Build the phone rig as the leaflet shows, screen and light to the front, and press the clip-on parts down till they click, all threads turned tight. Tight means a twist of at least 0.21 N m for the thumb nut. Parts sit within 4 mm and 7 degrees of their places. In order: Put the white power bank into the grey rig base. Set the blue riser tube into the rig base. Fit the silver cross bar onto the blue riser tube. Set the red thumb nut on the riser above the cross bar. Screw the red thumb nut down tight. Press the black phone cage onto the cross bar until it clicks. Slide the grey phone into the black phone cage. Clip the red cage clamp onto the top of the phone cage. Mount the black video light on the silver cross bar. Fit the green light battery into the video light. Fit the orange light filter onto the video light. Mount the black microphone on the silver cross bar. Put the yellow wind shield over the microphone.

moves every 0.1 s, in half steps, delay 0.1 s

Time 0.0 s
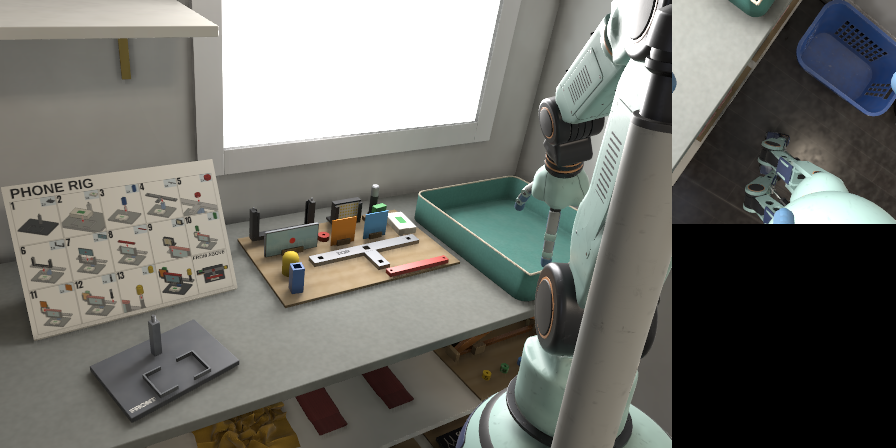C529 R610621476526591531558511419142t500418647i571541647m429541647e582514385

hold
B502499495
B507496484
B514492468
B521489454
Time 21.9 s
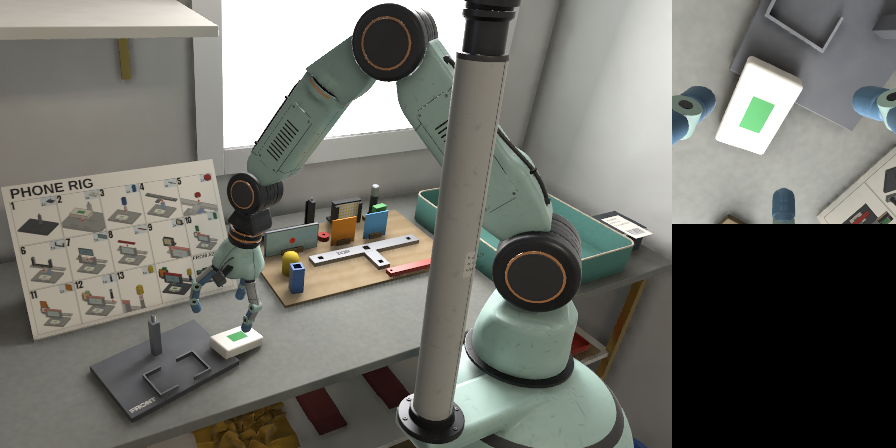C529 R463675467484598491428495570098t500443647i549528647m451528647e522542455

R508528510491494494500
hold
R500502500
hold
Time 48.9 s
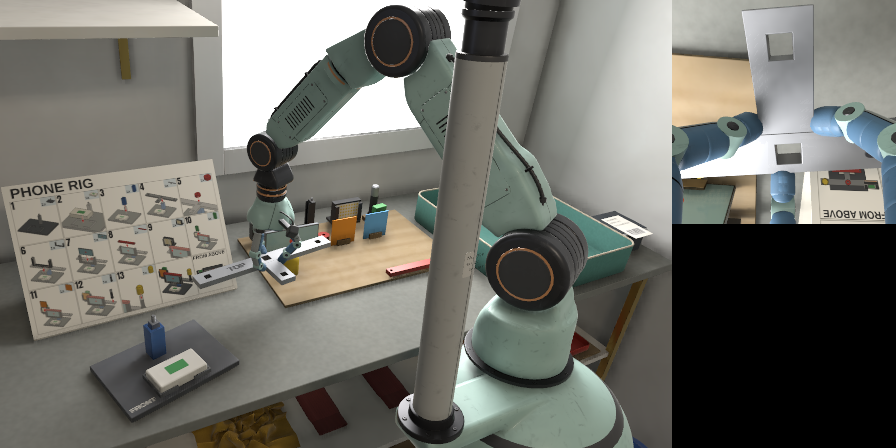C529 R476666500499600501400500495039t500476644i525513645m473515646e529541466

R427490425500494500500i469490484m534485481
R428490423500494502500
R429492424500494502500
R429492426
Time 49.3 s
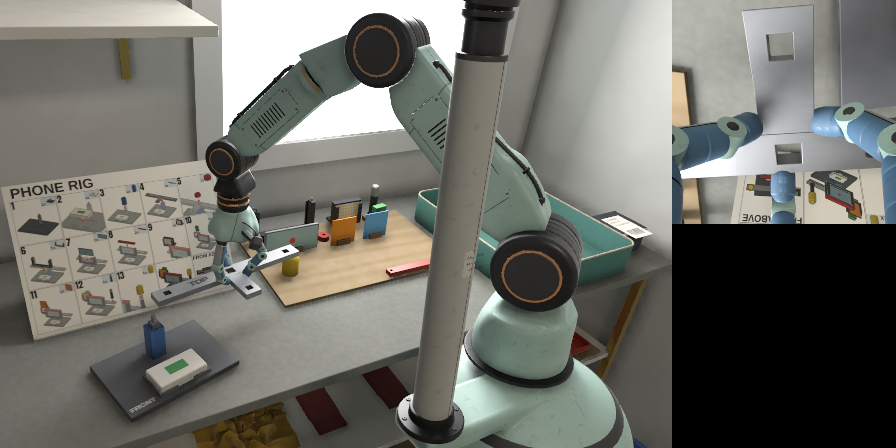C529 R459665483500600501400500490039t500476644i525513645m473515646e522543458

R427490425500496502500t499516493m535484480
R427490425498494501500
R429492428500494502500
R432496429500494502500
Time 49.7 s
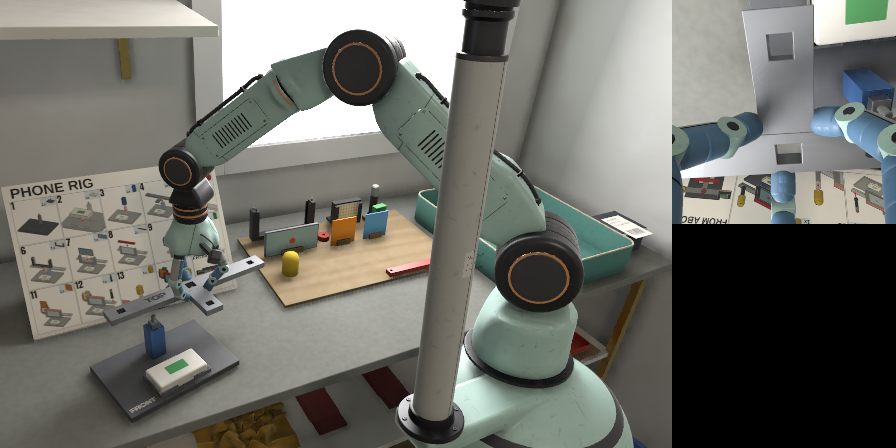C529 R441663465499600501401500486039t500476644i525513645m473515646e512550448

R439502434500494500500
R457514457
R477522476500498502500
R492514492
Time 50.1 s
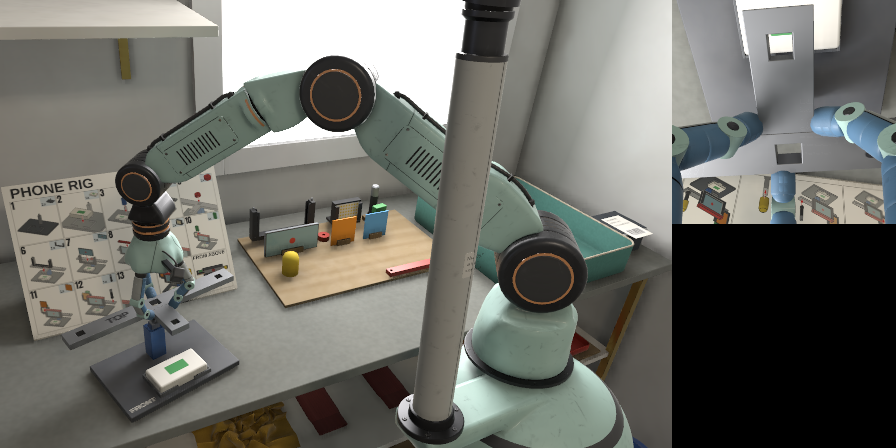C529 R431666455500600501401500483039t500476644i525513645m473515646e505557443

hold
hold
hold
R502504500
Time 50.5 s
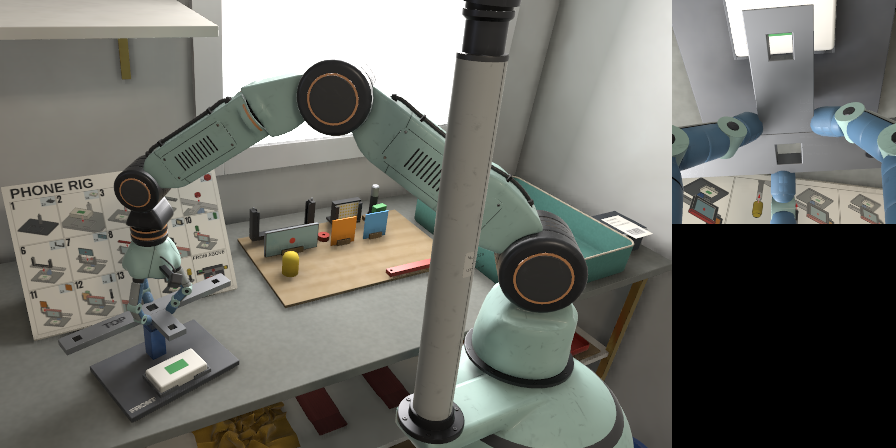C529 R431667455499600501401499483039t500476644i525513645m473515646e505557443

R502512500500498500500
R502516500t499515493i468491483m535485480
R500516500
R500514500
